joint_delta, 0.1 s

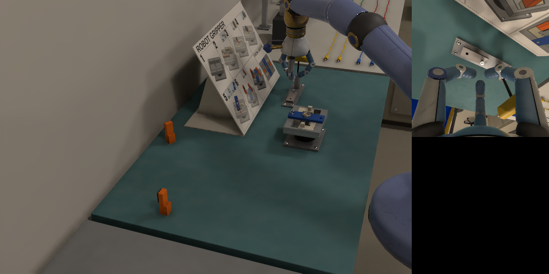R joints 36 61 -18 40 13 79 45, 525 -439 74, -2 -5 -100, -4 -100 5, 18, tips 0 -17 133, 14 9 132, -15 8 133. Torso joints 527. Camera 235 1071 817, 32 -78 -54, -94 -35 -4

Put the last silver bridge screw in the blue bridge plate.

R501514504517499461478499t500500499i500500500m501499500
